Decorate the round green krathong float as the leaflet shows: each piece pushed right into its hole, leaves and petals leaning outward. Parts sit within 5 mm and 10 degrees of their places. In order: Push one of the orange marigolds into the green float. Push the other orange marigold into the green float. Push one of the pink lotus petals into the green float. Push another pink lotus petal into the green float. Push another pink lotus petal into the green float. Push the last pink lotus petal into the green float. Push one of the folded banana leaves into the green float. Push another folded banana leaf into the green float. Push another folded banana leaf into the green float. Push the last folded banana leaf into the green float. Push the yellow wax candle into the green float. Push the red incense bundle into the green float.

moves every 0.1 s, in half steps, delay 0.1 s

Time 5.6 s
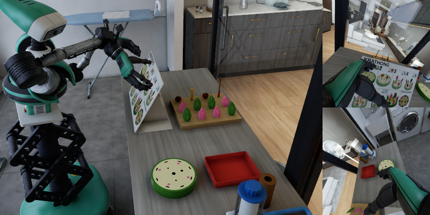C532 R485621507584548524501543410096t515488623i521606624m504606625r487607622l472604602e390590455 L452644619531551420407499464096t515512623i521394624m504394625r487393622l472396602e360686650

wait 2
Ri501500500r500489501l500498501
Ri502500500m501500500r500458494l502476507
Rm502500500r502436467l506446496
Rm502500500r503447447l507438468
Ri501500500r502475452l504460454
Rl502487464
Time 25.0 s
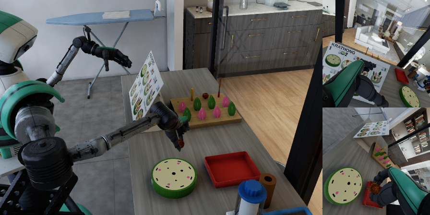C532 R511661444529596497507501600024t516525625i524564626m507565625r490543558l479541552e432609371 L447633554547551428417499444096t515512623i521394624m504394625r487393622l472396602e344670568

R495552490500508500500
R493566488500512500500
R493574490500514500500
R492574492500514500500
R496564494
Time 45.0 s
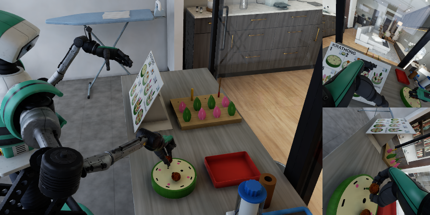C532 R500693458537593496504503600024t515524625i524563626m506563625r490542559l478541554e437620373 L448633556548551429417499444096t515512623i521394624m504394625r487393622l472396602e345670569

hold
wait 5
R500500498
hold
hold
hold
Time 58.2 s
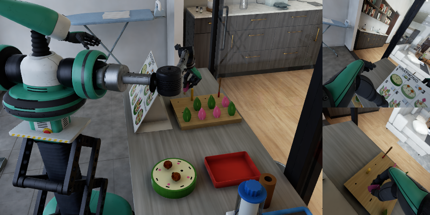C532 R530675579464593502588533534002t515537625i525553626m507556626r490543557l478541552e505618487 L403632628580551470466499406096t515512623i521394624m504394625r487393622l472396602e312670579

R509488518500518500500
hold
R500498500
hold
hold
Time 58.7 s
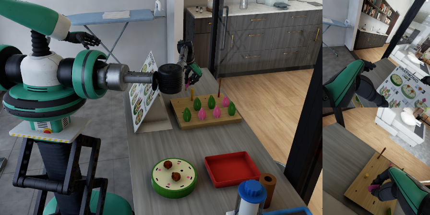C532 R532673582465594507592533524002t515537625i525553626m507556626r490543557l478541552e506619490 L403633628580551470466499406096t515512623i521394624m504394625r487393622l472396602e312670579

Rt502510497m499495497 B497500493
B492500481
B486501469
B480502457
B475502446
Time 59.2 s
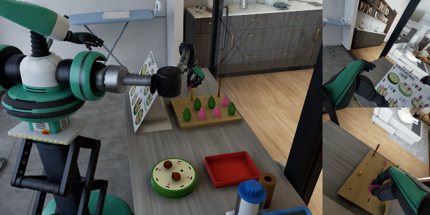C532 R536673568466594508593533517002t515537625i525553626m506556625r490543557l478541552e502619473 L410633623578551464459499409096t515512623i521394624m504394625r487393622l472396602e317670579

B471502437
B469503431
B467504427
B466504425
B467504426
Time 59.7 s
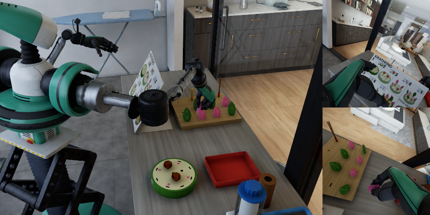C532 R540673510469593517594533493002t515537625i525553626m506556625r490543557l478541552e483619426 L432633594567551446438499422096t515512623i521394624m504394625r487393622l472396602e332670576

B469503430
R499500502 B471503436
B475502444
B479502454
B484501466
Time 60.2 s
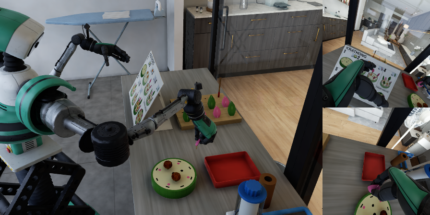C532 R530673456474593524590532471002t515537625i525553626m506556625r490543557l478541552e456618390 L446632564552551432421499439096t515512623i521394624m504394625r487393622l472396602e344670571

B490500479
Ri498493497 B497500491
hold
hold
hold
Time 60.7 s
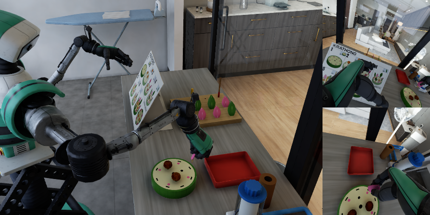C532 R527673445475593526588533466002t515537625i525553626m506556625r490543557l478541552e451619385 L448633557548551429417499444096t515512623i521394624m504394625r487393622l472396602e346670570

hold
hold
hold
hold
R500512496500506504500
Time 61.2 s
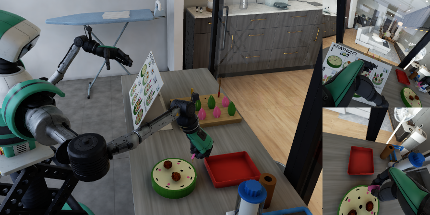C532 R526673445475594525588532466002t515537625i525553626m506556625r490543557l478541552e451619385 L448633557548551429418499443096t515512623i521394624m504394625r487393622l472396602e345670570

R499524490499510508500
R497542488499512508500
R499554490500512506500
R498558494498506504500
R500552500
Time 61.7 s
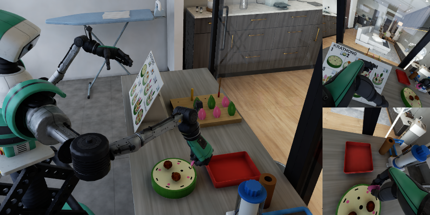C532 R526683443472592527583537458002t515537625i525553626m506556625r490543557l478541552e453619386 L448633557548551429418499443096t515512623i521394624m504394625r487393622l472396602e346670570

R500542500500500500500
R498530500
R498516500
hold
hold
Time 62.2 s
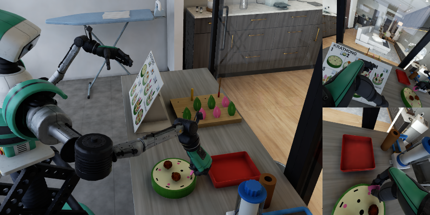C532 R526692443472592527583537458002t515537625i525553626m506556625r490543557l478541552e453620387 L448633557548551429418499443096t515512623i521394624m504394625r487393622l472396602e346670570

hold
hold
hold
R498500498
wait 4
R500502498
R500506498
R500508500
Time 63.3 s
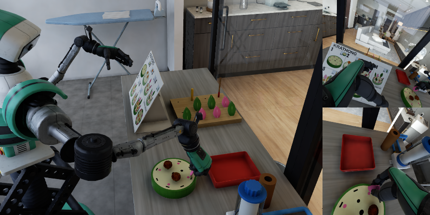C532 R526692442472592527583537458002t515537625i525553626m506556625r490543557l478541552e453620387 L448633557548551429418499443096t515512623i521394624m504394625r487393622l472396602e346670570

hold
hold
hold
R500506500
R500512500
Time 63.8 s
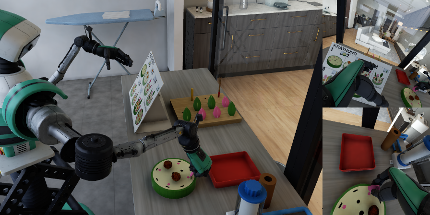C532 R526694442472592527583537458002t515537625i525553626m506556625r490543557l478541552e453620387 L448633557548551429418499443096t515512623i521394624m504394625r487393622l472396602e346670570

R498516500
R498516500
R500514500
R500510500
R500506500
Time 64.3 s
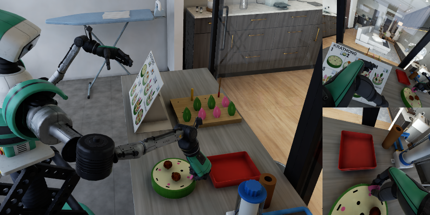C532 R526697442472592527583537458002t515537625i525553626m506555625r490543557l478541552e454621388 L448633557548551429418499443096t515512623i521394624m504394625r487393622l472396602e346670570

hold
Rt503510497m500496499
hold
Rt502508498i498496498m500497499
R498500500t501503499i499499499m500499499
R500496500t500499500i500501500m500501500
Rm500501500
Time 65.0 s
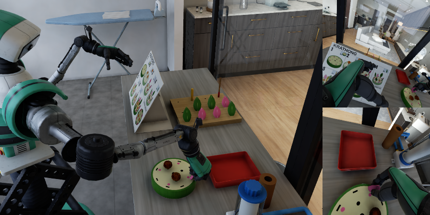C532 R526697442472592527583537458003t515536625i524553626m506556625r490543557l478541552e454621388 L448633557548551429418499443096t515512623i521394624m504394625r487393622l472396602e345670570

R502494500t500498500i500501500m500502500
R502492498t500498500i500502500m500503500
R504486498t500495500i500507500m500506500r500499501l500500501
R508476497t500491499i500512500m500511500r500498504
R513462493t500487499i500516500m500515500r500499504l501498505
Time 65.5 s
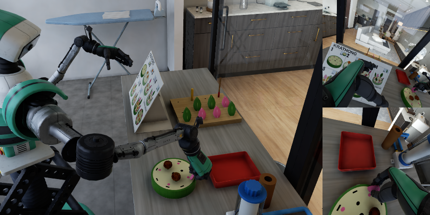C532 R527695442472592527583537458012t514532625i524558626m506561625r490542558l478541552e454621387 L448633557548551429418499443096t515512623i521394624m504394625r487393622l472396602e346670570

R519448487498492500500m500511500r500499503
R521438481494482502500t501494500i499507500m500505500r500500502l500500503
R522444477492474503500r500500502l500500503
R522454475492468503500r500500502l500500502
R520464473490466501500r500500502
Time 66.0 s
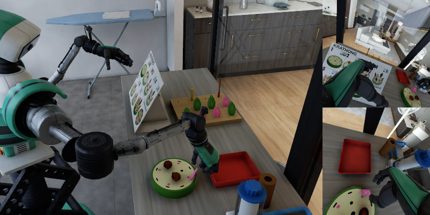C532 R532681437467593519588537469037t515521625i524572626m506573625r490541563l478540558e455620388 L448633557548551429418499443096t515512623i521394624m504394625r487393622l472396602e346670570

R518470473490466501500r500500502l500500501
R518472473490468501500r500500502
R518474473488468501500
R518474473488468499500r500499501l501500501
R518476471488468499500
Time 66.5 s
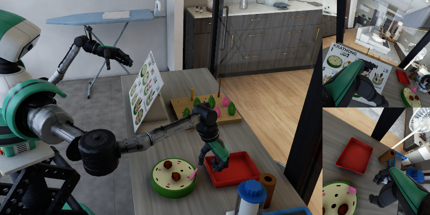C532 R537673429463593498593537495037t515521625i523572626m506573625r490541565l478539559e457620391 L448633557548551429418499443096t515512623i521394624m504394625r487393622l472396602e346670570

R518476469490466497500
R518476469490466497500
R518478467488468497500
R520478465490470497500
R521478461492474497500
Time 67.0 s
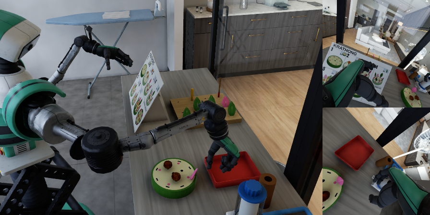C532 R542667419467592478591537520037t515521625i523572626m506573625r490540566l479539560e459619393 L448633557548551429418499443096t515512623i521394624m504394625r487393622l472396602e346670570

R521480463494480498500
R512488477496490498500
hold
R500500498
R500500500
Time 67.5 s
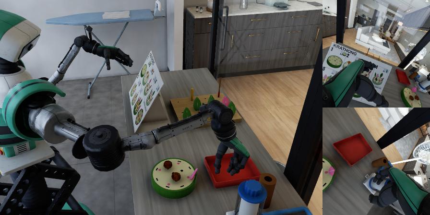C532 R546664413472592472588537530037t515521625i523572626m506573625r490540566l479539560e459619394 L448633557548551429418499443096t515512623i521394624m504394625r487393622l472396602e346670570

hold
B502500506
B505499516
B508498527
B512497538
B515497548
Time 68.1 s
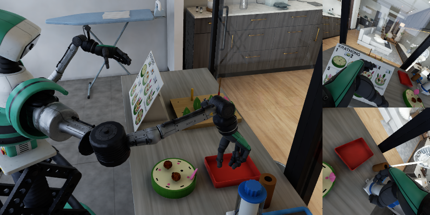C532 R551663426474592470586536535037t515521625i523572626m506573625r490540566l479539560e468619404 L445632564552551432421499439096t515512623i521394624m504394625r487393622l472396602e341670571

B518496556
B520496564
B522496570
B524496575
B525495577
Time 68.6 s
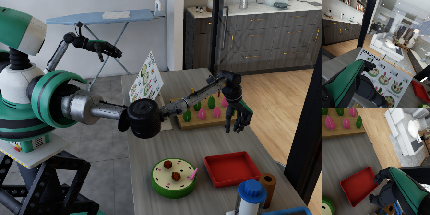C532 R566664479481592465576536554037t515521625i523572626m506573625r490540566l479539560e491619440 L430632588567551446438499422096t515512623i521394624m504394625r487393622l472396602e327670570

B524495578
B524496577
B524496574
B522496569
B520496563
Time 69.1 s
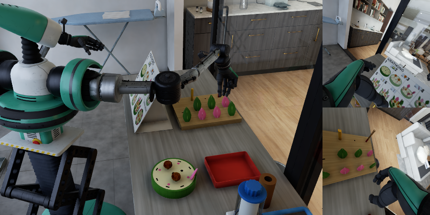C532 R566664547492592461557537573037t515521625i523572626m506573625r490540566l479539560e505619487 L405633613579551467463499407096t515512623i521394624m504394625r487393622l472396602e311670566

B517497556
B515497547
B512497537
B508498526
B504499514
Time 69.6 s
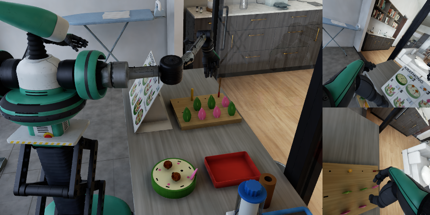C532 R556664588499591460543537583037t515521625i523572626m506573625r490540566l479539560e507619515 L385633624584551482480499402096t515512623i521394624m504394625r487393622l472396602e302670561

hold
hold
hold
hold
hold
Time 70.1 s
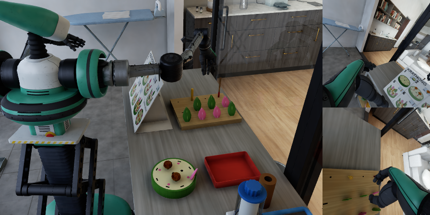C532 R555663591500592460542536583037t515521625i523572626m506573625r490540566l479539560e507619517 L384632624584551484482499402096t515512623i521394624m504394625r487393622l472396602e302670561

R514502498499494498500
R532504494499486496500
R539498493499478493500
R542490493498472491500
R540488494496468490500
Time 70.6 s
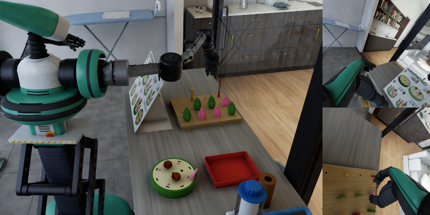C532 R562663590508591459532536587037t515521625i523572626m506573625r490540566l479539560e507619519 L384633624584551484482499402096t515512623i521394624m504394625r487393622l472396602e302670561

R537488494498466489500
R536492492498466489500
R535500491498464489500
R535512491499464487500
R535524491499466487500
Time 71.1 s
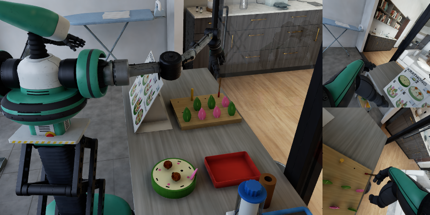C532 R573662588530588464505537593037t515521625i523572626m506573625r490540566l479539560e506619520 L384633624584551484482499402096t515512623i521394624m504394625r487393622l472396602e302670561

R533548489501468489500
R529574488502470490500
R521590487502476493500
R514594488502486496500
R506580489500494497500
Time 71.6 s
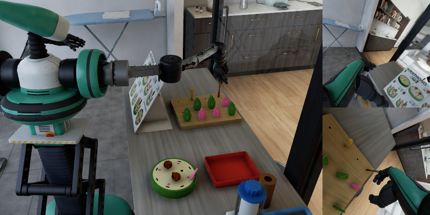C532 R581680585545585474484537592036t515521625i523572626m506573625r490540566l479539560e507623519 L384633624584551484482499402096t515512623i521394624m504394625r487393622l472396602e302670561

R502562490502498499500
R500532494
R500510497
hold
hold
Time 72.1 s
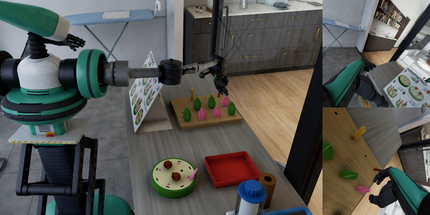C532 R582691584547585475483536592036t515521625i523572626m506573625r490540566l479539560e507625518 L384633624584551484481499402096t515512623i521394624m504394625r487393622l472396602e302670561

hold
hold
R500498500
R498498501
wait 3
R505514493t500506500i500494500m500495500
R508528485
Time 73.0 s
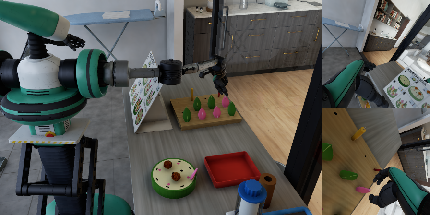C532 R581691584547585475483536592036t515521625i523572626m506573625r490540566l479539560e507626519 L384633624584551484481499402096t515512623i521394624m504394625r487393622l472396602e302670561

R505536482i500494500m500495500
R505536482t500505500i500494500m500495500
R504530483t500505500i500494500m500495500
R501524489t500505500i500494500m500495500
R500512494t499505500i500494500m500495500
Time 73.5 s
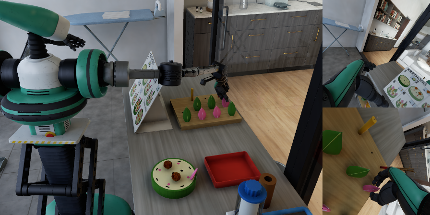C532 R583700579547585475483536592018t516530625i523562626m506564625r490540566l479539560e506628518 L384633624584551484481499402096t515512623i521394624m504394625r487393622l472396602e302670561

Rt499505500i500494500m500495500
Rt500505500i500493500m500495500
Rt500505500i500493500m500495500
Rt500501500m500495500
Ri500497499m500495500
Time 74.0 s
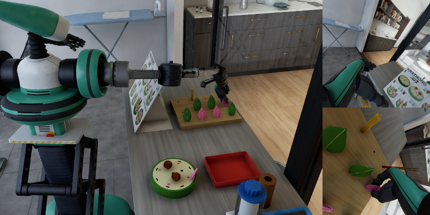C532 R583701579547585475483536592005t515535625i524554627m506557626r490540566l479539560e506628518 L384633624584551484481499402096t515512623i521394624m504394625r487393622l472396602e302670561

Rm500494500
Rt501508498i499495499m500499499l500500499
Rt501514496i499496499m500499498r500500497l500500497
R499490498i500497499
R500480500t501512497i499494498m500498499r500500497
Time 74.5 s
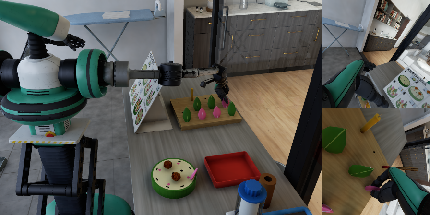C532 R583701579547585475483536592002t515535625i524552626m506554625r490540564l479539558e507627518 L384633624584551484481499402096t515512623i521394624m504394625r487393622l472396602e302670561

R500472500t501510498m499497499r500500497l501500498
R498466501i498492497l501501498
R496450501500498500500
R489432502t501510497i498494498m500496498r500501497l500500498
R473422508500498500500
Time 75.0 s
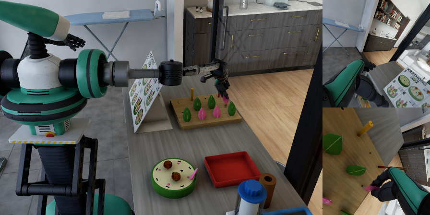C532 R582691579547585476482536592002t514536625i525551626m506554625r490540561l479540555e507623513 L384633625584551484481499402096t515512623i521394624m504394625r487393622l472396602e302670561

R457420514500496500500t502511496l500500498
R438426520500496500500t502510497r500501499l500501499
R425438523500494500500l500501499
R417450527501494502500r499501499l500501499
R413460528501494502500t503511497r499501499e500494473
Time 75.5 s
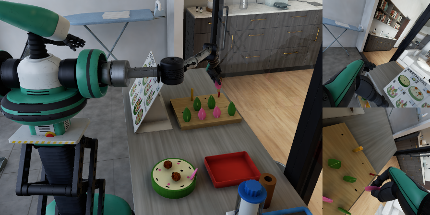C532 R567672585548585478478536591002t514536625i525551626m506554625r490541558l479541553e508616503 L384633624584551484481499402096t515512623i521394624m504394625r487393622l472396602e302670561

R410468528501494502500
R409472529501494502500
R406478529501494502500
R410480528501494502500
R423482525501496502500
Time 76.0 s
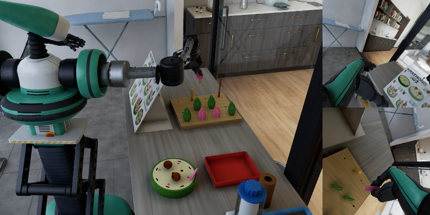C532 R542664593549585482473534590002t514536625i525551626m506554625r490542558l478541552e507615500 L384633624584551484481499402096t515512623i521394624m504394625r487393622l472396602e302670561

R439488519
R467492511500498500500
R490498504
R498500501
hold
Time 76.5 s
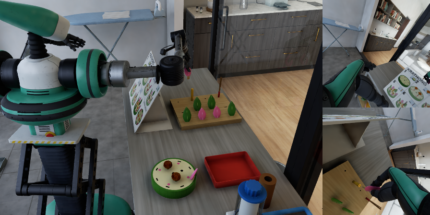C532 R532662597550585484472534590002t514536625i525551626m506554625r490542558l478541552e508616501 L384633624584551484481499402096t515512623i521394624m504394625r487393622l472396602e302670561

hold
B498500495
B495501485
R502498496501500501500 B492503473
B489504462
B485504452
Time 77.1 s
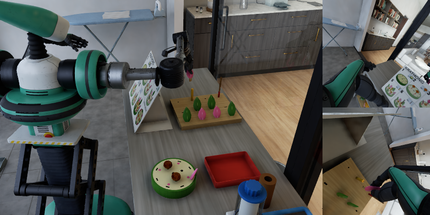C532 R537662585548586481477534591002t514536625i525551626m506554625r490542558l478541552e506616488 L391633622583551478476499403096t515512623i521394624m504394625r487393622l472396602e306670563

B482505444
B481506437
B479507430
B477508425
B476508423
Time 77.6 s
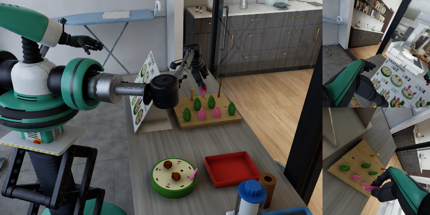C532 R548662536542586470499533594002t514536625i525551626m506554625r490542558l478541552e495616447 L415633605576551460454499411096t515512623i521394624m504394625r487393622l472396602e319670569

B477508422
Rt504512497i498494498m500497499 B477508423
B477507425
B478507429
B480507435
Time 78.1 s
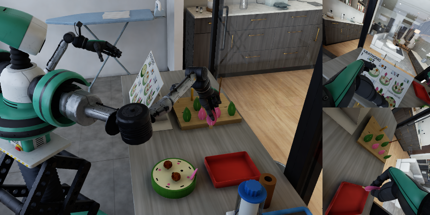C532 R545662473532586460526533591002t515536625i525551626m507554626r490542558l478541552e469616404 L438633578561551440430499429096t515512623i521394624m504394625r487393622l472396602e336670571

B482505443
B485504451
B488504460
B491503471
R500500504498500500500 B495501483
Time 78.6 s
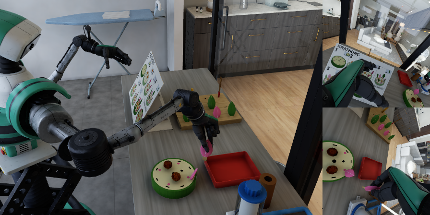C532 R534662434524586454542533584002t515536625i525551626m507554626r490542558l478541552e449616383 L448632558548551429418499443096t515512623i521394624m504394625r487393622l472396602e346670570

B498500493
hold
hold
hold
hold
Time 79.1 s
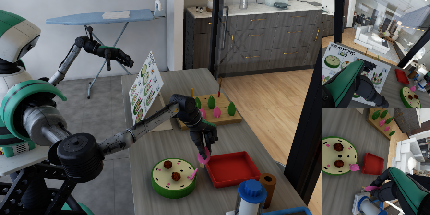C532 R532662430523585453544534583002t515536625i525551626m507554626r490542558l478541552e447616381 L449633556547551428417499445096t515512623i521394624m504394625r487393622l472396602e346670570

R491504516
R484512533500498500500
R475520553
R468524566502496500500
R462526578502494498500
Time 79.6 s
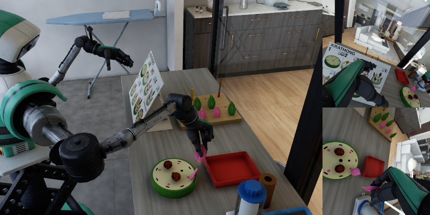C532 R528665439524585454543534584002t515536625i525551626m507554626r490542558l478541552e449617383 L449633556547551428417499445096t515512623i521394624m504394625r487393622l472396602e346670570

R460528582502494498500
R459530584502494500500
R460534582502492500500
R462538576502492500500
R466542566502494498500
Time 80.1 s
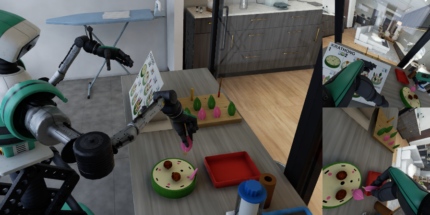C532 R518674461527586457538532587002t515536625i525551626m507554626r490542558l478541552e456621390 L449633556547551428417499445096t515512623i521394624m504394625r487393622l472396602e346670570

R478544545
R487540523
R495524510
R498508502
hold
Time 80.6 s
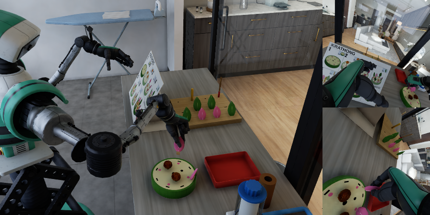C532 R514683470529586458537531588002t515536625i525551626m507554626r490542558l478541552e458624393 L449633556547551428417499445096t515512623i521394624m504394625r487393622l472396602e346670570

hold
hold
hold
R500498498
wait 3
R500504498500504498500
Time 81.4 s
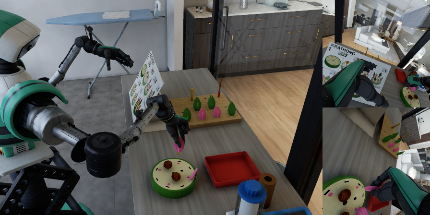C532 R514683470529586458537531588002t515536625i525551626m507554626r490542558l478541552e458624393 L449633556547551428417499445096t515512623i521394624m504394625r487393622l472396602e346670570

R502508500500508496500
R502512500500512494500
R502514500500516492500
R500520500500514492500
R500524502500512492500
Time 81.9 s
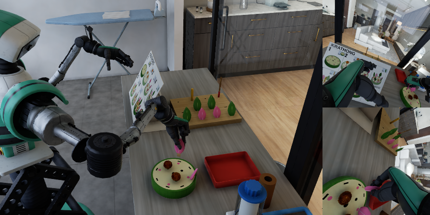C532 R514686470529585455547529584002t515536625i525551626m507554626r490542558l478541552e459626394 L449633556547551428417499445096t515512623i521394624m504394625r487393622l472396602e346670570

R500526500
R498524500
R498514500
hold
hold
